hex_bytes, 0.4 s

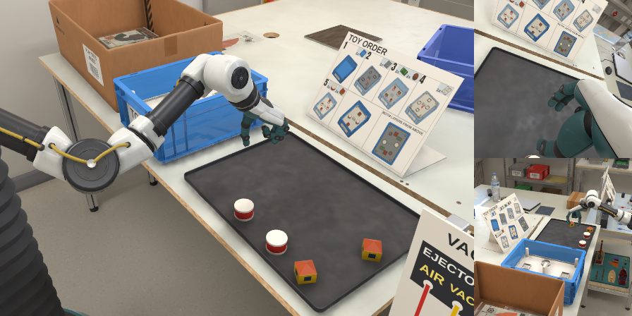R 51 559 863, -11 99 11, 93 6 35, 53, tips 15 12 124, 24 81 126, 7 81 125, -10 40 66, -22 39 60. Base. Camera 746, 0 58 82, 100 1 0

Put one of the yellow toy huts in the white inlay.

33F81885C8036D08DA716800800800800800800800800800800800800800800800800800800
